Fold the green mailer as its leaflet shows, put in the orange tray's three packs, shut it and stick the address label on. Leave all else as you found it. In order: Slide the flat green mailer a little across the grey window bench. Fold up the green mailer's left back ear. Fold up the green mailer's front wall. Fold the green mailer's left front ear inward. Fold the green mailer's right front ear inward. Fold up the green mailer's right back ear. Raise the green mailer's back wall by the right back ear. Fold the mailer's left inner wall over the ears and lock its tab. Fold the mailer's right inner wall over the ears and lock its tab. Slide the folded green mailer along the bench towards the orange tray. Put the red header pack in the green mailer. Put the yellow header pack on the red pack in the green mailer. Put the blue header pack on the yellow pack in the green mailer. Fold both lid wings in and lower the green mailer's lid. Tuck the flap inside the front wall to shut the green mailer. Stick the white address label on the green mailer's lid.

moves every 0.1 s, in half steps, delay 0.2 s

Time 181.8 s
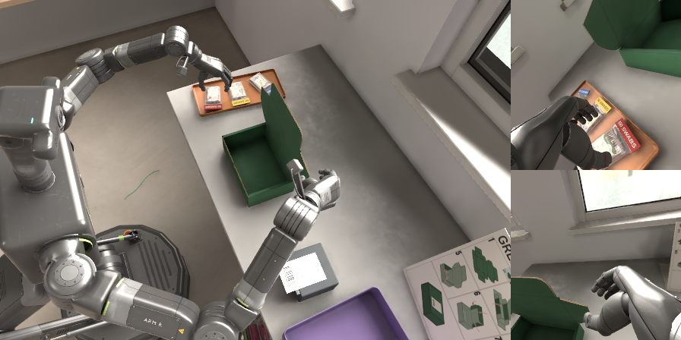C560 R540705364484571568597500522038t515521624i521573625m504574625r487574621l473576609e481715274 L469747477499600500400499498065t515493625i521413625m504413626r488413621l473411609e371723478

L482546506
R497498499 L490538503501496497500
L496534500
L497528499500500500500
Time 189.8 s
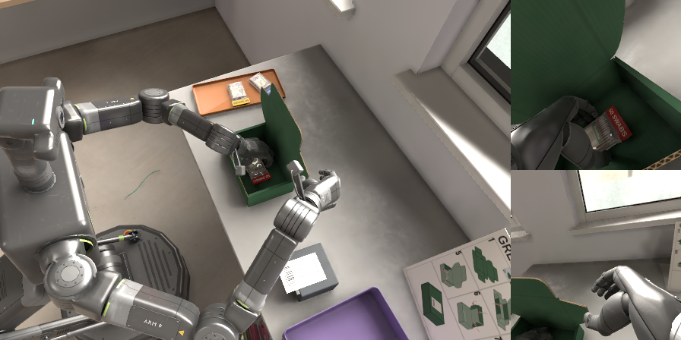C560 R540705364484571569597500522038t515521624i521573625m504574625r487574621l473576609e481715274 L505760403500600500407500464061t515491624i521416625m504415625r488415622l472413609e422731444

L492424498
L490406499
L482406520
L468418553e485460539
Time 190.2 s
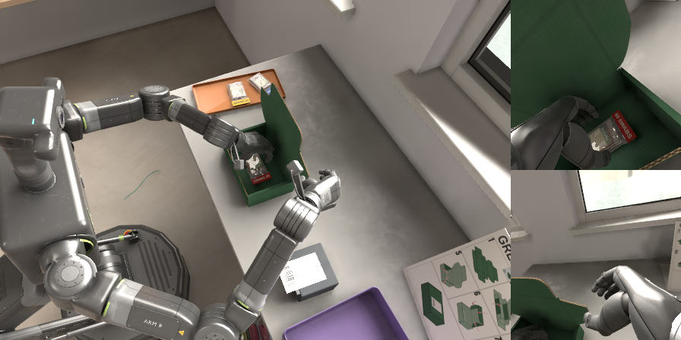C560 R540705364484571569597500522038t515521624i521573625m504574625r487574621l473576609e481715274 L504749403500600500407500464061t515491624i521416625m504415625r488415622l472413609e424727444

L457444590e458474564
L450470613e438492576
L445488624500502500500e423504575
L444494627e417506572
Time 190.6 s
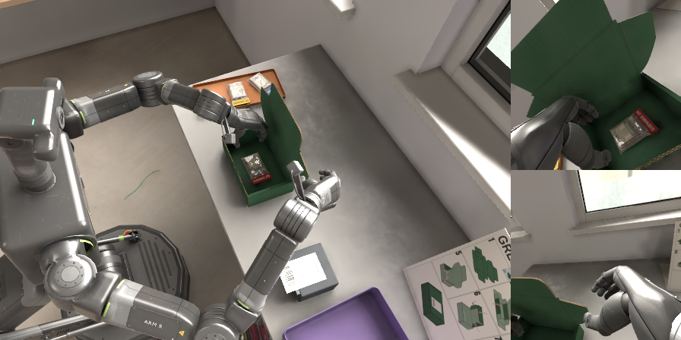C560 R540705364484571569597500522038t515521624i521573625m504574625r487574621l473576609e481715274 L498734416500600500407500464061t515491624i521416625m504415625r488415622l472413609e421719451

L448494625e416502563
L450496624e418500554
L461494624500502500500e427494542
L477494620
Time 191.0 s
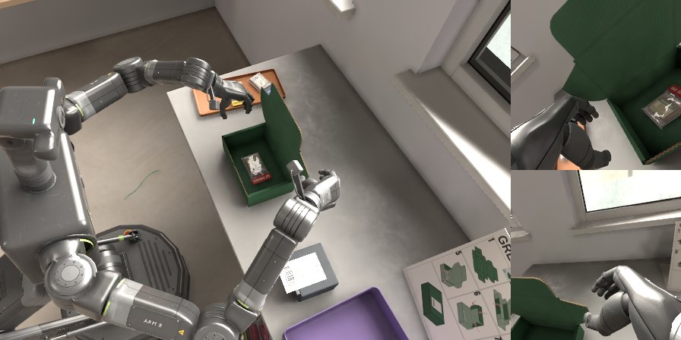C560 R540705364484571569597500522038t515521624i521573625m504574625r487574621l473576609e481715274 L487734442500600500406500465061t515491624i521416625m504415625r488415622l472413609e404720466

L494492605500502500500
L505496585
L515498570
L520504567
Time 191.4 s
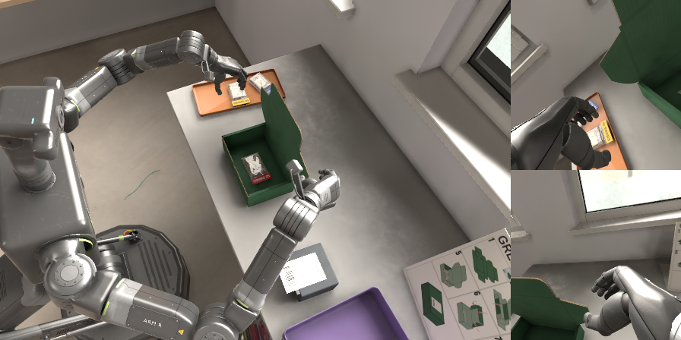C560 R540705364484571569597500522038t515521624i521573625m504574625r487574621l473576609e481715274 L484733466500600500406500466061t515491624i521416625m504415625r488415622l472413609e392719473

L517518564
L511540554
L502556538502502499500
L496560525
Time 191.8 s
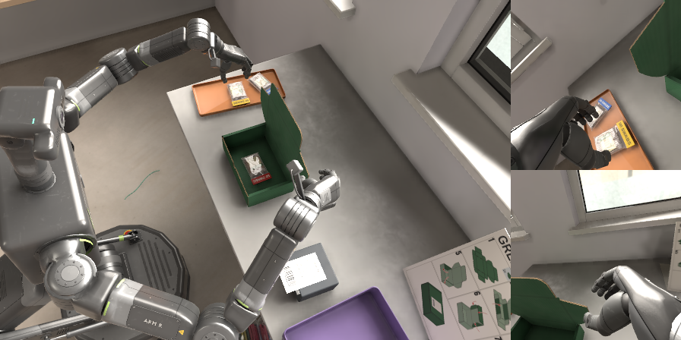C560 R540705364484571569597500522038t515521624i521573625m504574625r487574621l473576609e481715274 L488736480500600500406500466061t515491624i521416625m504415625r488415622l472413609e393718473

L494546513
L495522503
hold
hold
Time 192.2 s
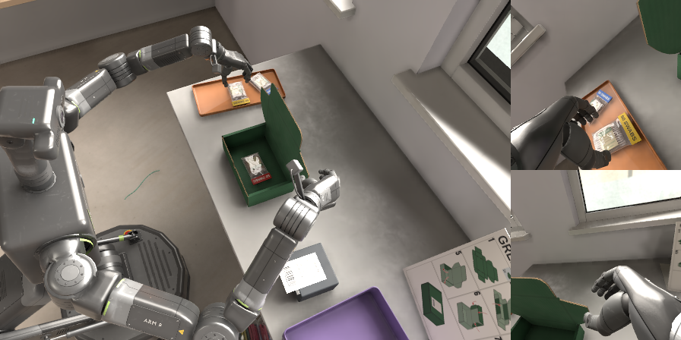C560 R540705364484571569597500522038t515521624i521573625m504574625r487574621l473576609e481715274 L488747485500600500406500467061t515491624i521416625m504415625r488415622l472413609e390722473

hold
hold
L501498497
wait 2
L499496498
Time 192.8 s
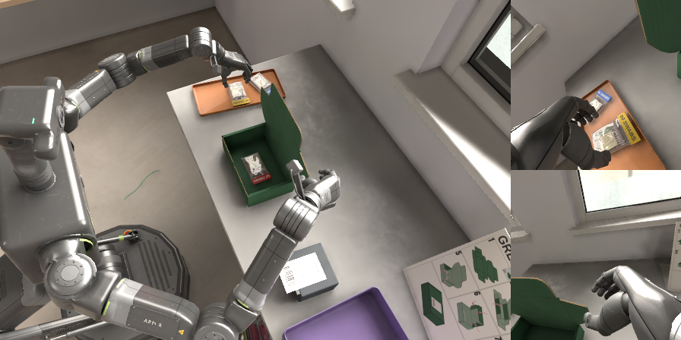C560 R540705364484571569597500522038t515521624i521573625m504574625r487574621l473576609e481715274 L488747484500600500406500467061t515491624i521416625m504415625r488415622l472413609e390723473

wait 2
L499520503500506500500t500502500i500497500m500498500r500498500l501498500
L500542504500512500500
L499548505500510500500i500498500r500498500l500498500
L499538503500506500500
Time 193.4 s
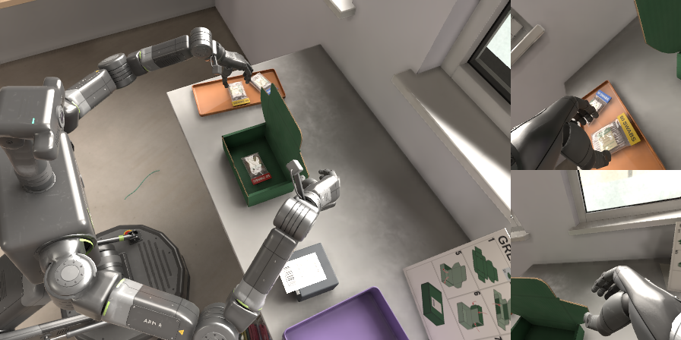C560 R540705364484571569597500522038t515521624i521573625m504574625r487574621l473576609e481715274 L488748485500600500405500468062t515491624i521415625m504415625r488414622l472412609e390723473

L498532501
L499528498
L497516499e498502501
hold
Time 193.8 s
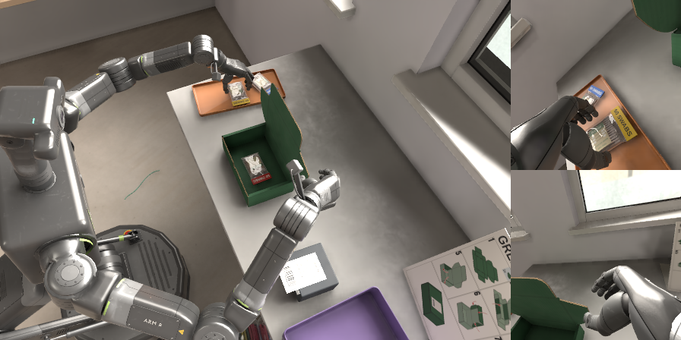C560 R540705364484571569597500522038t515521624i521573625m504574625r487574621l473576609e481715274 L488757485500600500404500474065t515493624i521413626m504413625r488413622l472411609e389727472

hold
hold
hold
Lt500495500i500505500m500505500r500505500l500503500
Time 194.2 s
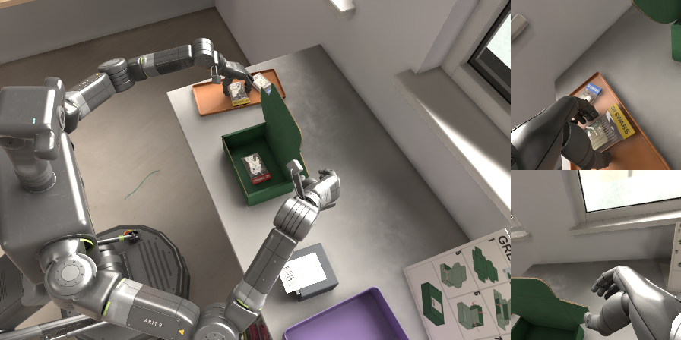C560 R540705364484571569597500522038t515521624i521573625m504574625r487574621l473576609e481715274 L488760485500600500404500474065t515493624i521413626m504413625r488413622l472411609e388727473

Ll500503500
L499498498t500495500r500505500l500502500
Lt500495500i500505500m500505500r500505500l499499499
Lt500501500i500505500r500505500l499497498
Lt500499500i500500499m500499500r500505500l499498498
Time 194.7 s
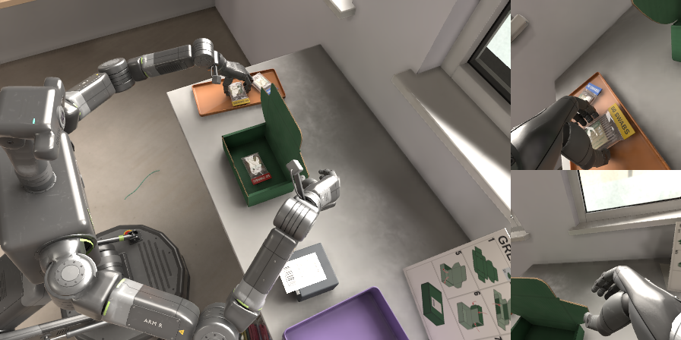C560 R540705364484571569597500522038t515521624i521573625m504574625r487574621l473576609e481715274 L488760485500600500404500474056t515489624i521417626m504418625r488418622l474417611e388727473

Lt500494500i500501500m500499500l499503498
Lt501490500m501500500r500501500
Lt500492500i500503500m500501500
Lt500493499i500504500m500502500r500502500l500502500
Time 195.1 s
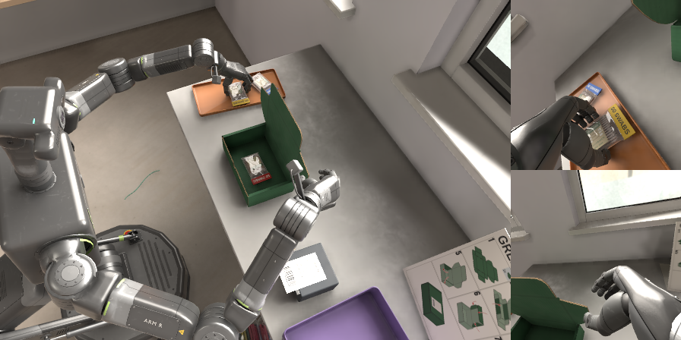C560 R540705364484571569597500522038t515521624i521573625m504574625r487574621l473576609e481715274 L488760485500600500404500474055t515489624i521419625m504418625r488422622l473419610e388727473

Li500505500m500503500
L499500498t500493499l500502500
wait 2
L497482499t499493500r500502499
L497460499
L498436501t499492500i500505500m500502500l500501500
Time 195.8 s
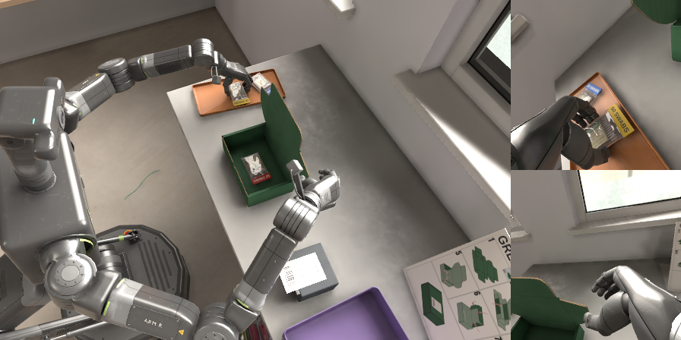C560 R540705364484571569597500522038t515521624i521573625m504574625r487574621l473576609e481715274 L488760485500600500404500474051t516486624i521420626m504420625r487422622l473423609e388727473

L498422497
L496406489
L493402472
L482422437500498500500
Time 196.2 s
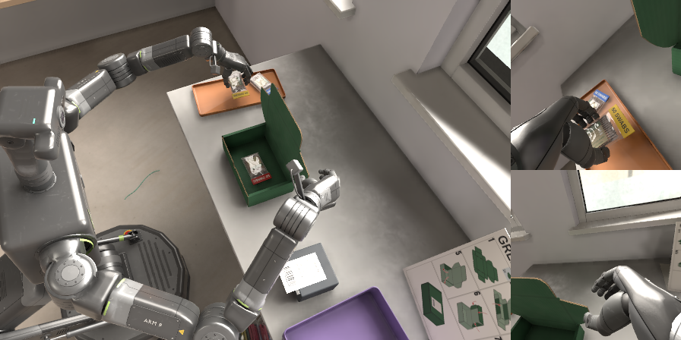C560 R540705364484571569597500522038t515521624i521573625m504574625r487574621l473576609e481715274 L488747485500600500404500473050t515486625i521421626m504421625r487422621l473424609e390723473

L475454401500496500500
L476480382500494500500e503502498
L487494374498494501500e520504491
L505498377498496501500e541506479
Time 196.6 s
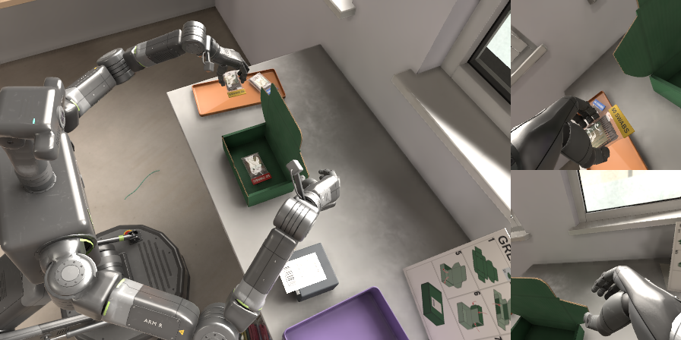C560 R540705364484571569597500522038t515521624i521573625m504574625r487574621l473576609e481715274 L484733470500600500404501472050t515486625i521421626m504421625r487422621l473424609e390719474

L520500384498496501500e560506468
L533498386500496500500e573502458
L541500391500496500500e579500452
L544498393e579496445
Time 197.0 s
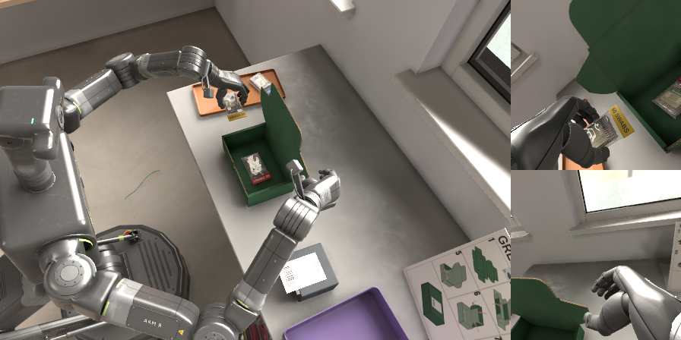C560 R540705364484571569597500522038t515521624i521573625m504574625r487574621l473576609e481715274 L486733445500600500405500468050t515486625i521421626m504421625r487422621l473424609e397719470

L544500393500498500500e578496439
L544498393500496500500t501493499i500504499r500501500e575492433
L544502396
L541514407500498500500
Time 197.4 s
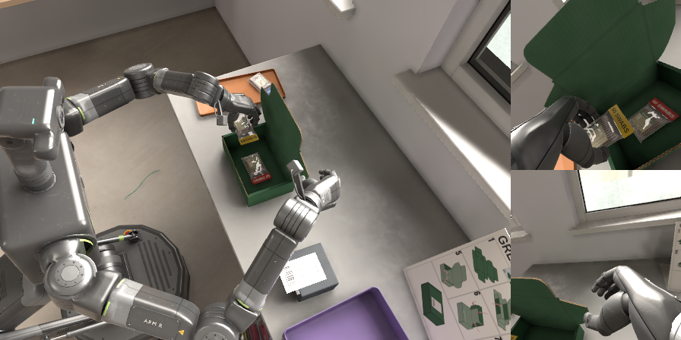C560 R540705364484571569597500522038t515521624i521573625m504574625r487574621l473576609e481715274 L496733423500600500406500466050t515486625i521421626m504421625r487422621l473424609e413719459

L535534422499498498500
L523560452499498498500
L510576481
L502570499
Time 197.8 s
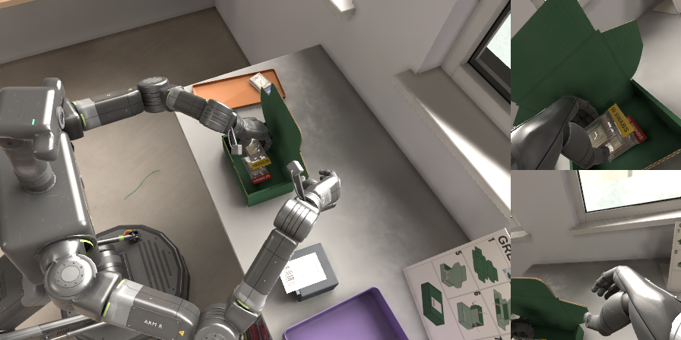C560 R540705364484571569597500522038t515521624i521573625m504574625r487574621l473576609e481715274 L504739404500600500407500464050t515485624i521421625m504421625r487422621l473424609e425719445

L499554503e491524501
L498540501
L498530501
L498516501
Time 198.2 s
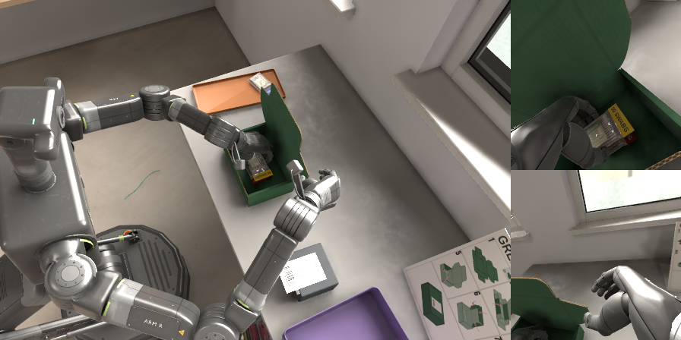C560 R540705364484571569597500522038t515521624i521573625m504574625r487574621l473576609e481715274 L505752403500600500407500464050t515485624i521421625m504421625r487422621l473424609e424726444

L498504501
hold
hold
hold
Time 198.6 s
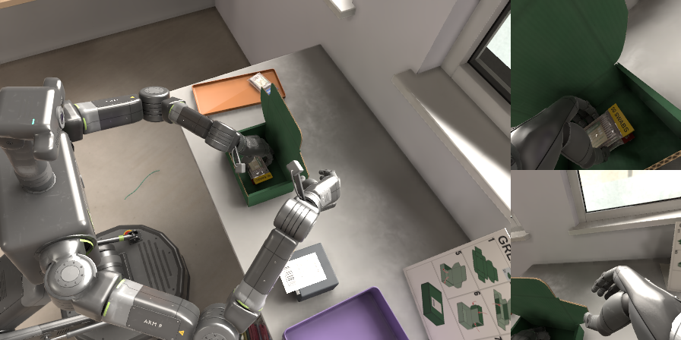C560 R540705364484571569597500522038t515521624i521573625m504574625r487574621l473576609e481715274 L505756403500600500407500464050t515485624i521421625m504421625r487422621l473424609e423729444

hold
L497498502
hold
hold
L497496502
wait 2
Lt500495500i500503500
Lt500498500i500501500m500501500
Lt500501500i500499500m500499500r500499500l500499500
Lt500501500i500499500m500498500r500498500l500498500
Lt500502500i500498500m500497500r500497500l500497500
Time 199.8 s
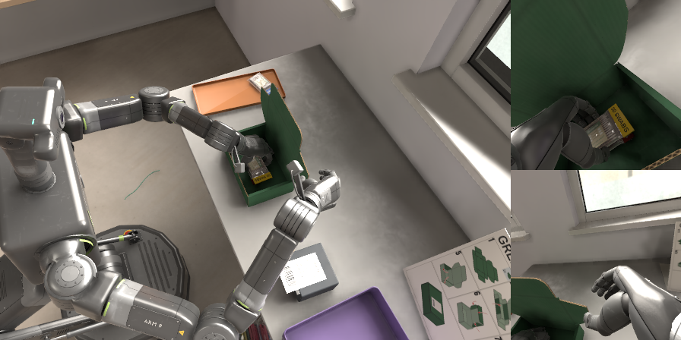C560 R540705364484571569597500522038t515521624i521573625m504574625r487574621l473576609e481715274 L505756403500600500407500464050t515486625i521421625m504421625r487422621l473424609e423729444

Lt500502500i500497500m500497500r500497500l500497500
Lt500504500i500496500m500496500r500496500l500496500
Li500497500r500495500l500495500
Ll500493500
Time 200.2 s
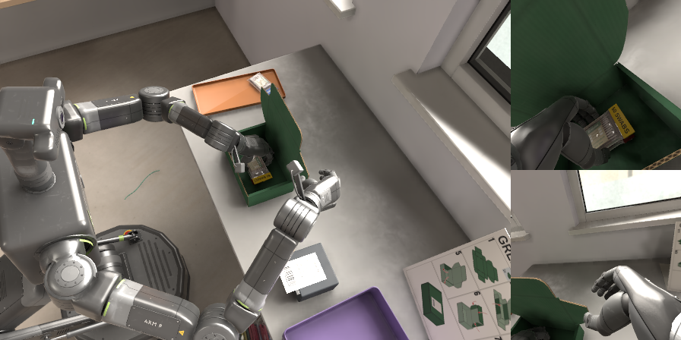C560 R540705364484571569597500522038t515521624i521573625m504574625r487574621l473576609e481715274 L505756403500600500407500464055t515488625i521418625m504418625r487420621l473421609e423729444

hold
hold
L498496501
L498492501
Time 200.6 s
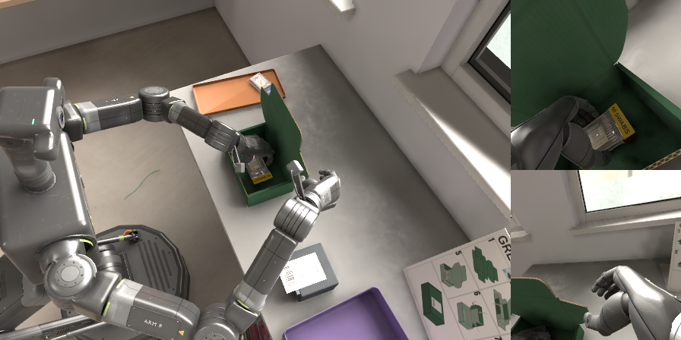C560 R540705364484571569597500522038t515521624i521573625m504574625r487574621l473576609e481715274 L505756403500600500407500464061t515491625i521416625m504415625r487415621l473413609e423729444

L496468500
L491440501
L487414505500498500500
L481408518
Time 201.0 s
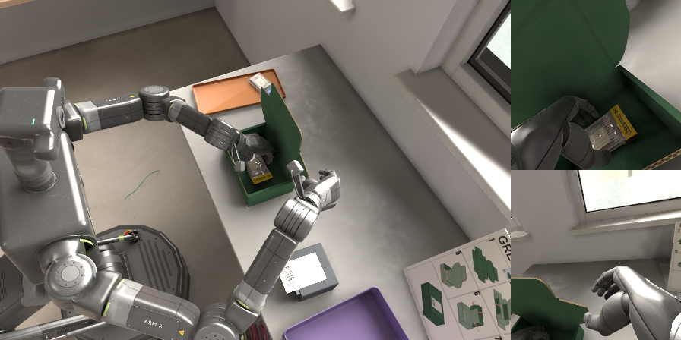C560 R540705364484571569597500522038t515521624i521573625m504574625r487574621l473576609e481715274 L505752403500600500407500464061t515491625i521416625m504415625r487415621l473413609e423728444

L468426553500496500500e484464537
L456452591500494500500e459478561
L449476615500492500500e440494572
L448488621500490500500
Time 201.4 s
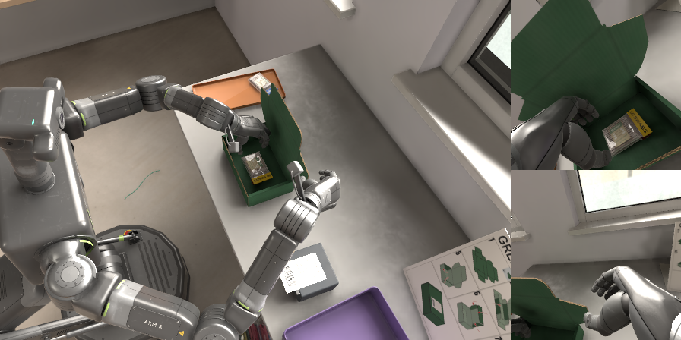C560 R540705363484571569597500522038t515521624i521573625m504574625r487574621l473576609e481715274 L500736410500600500408500462061t515491625i521416625m504415625r487415621l473413609e424720448

L446494622500490500500
L448494621500490500500
L456494623500490500500
L471494621501490502500
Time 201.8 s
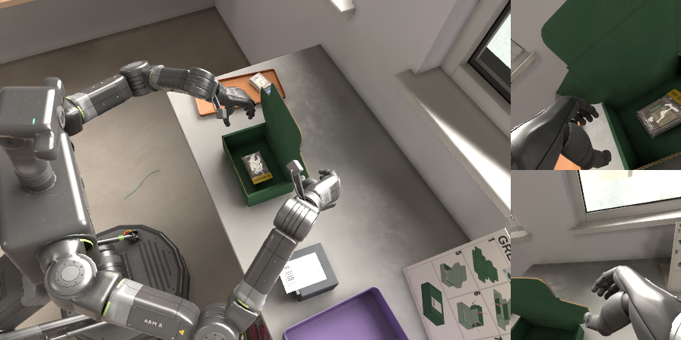C560 R540705364484571569597500522038t515521624i521573625m504574625r487574621l473576609e481715274 L490734436501600500411500455061t515491625i521416625m504415625r487415621l473413609e409720462

L500494616501492502500e466484522
L530494607500492500500
L555494595500492500500
L572496583500492500500
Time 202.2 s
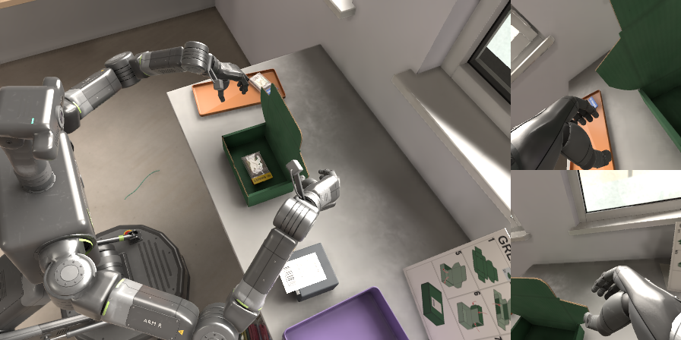C560 R540705364484571569597500522038t515521624i521573625m504574625r487574621l473576609e481715274 L487733461500600500414500450061t515491625i521416625m504415625r487415621l473413609e397719471

L579494577502494499500
L580496574503494498500
L571502567503494498500
L561508562502494499500
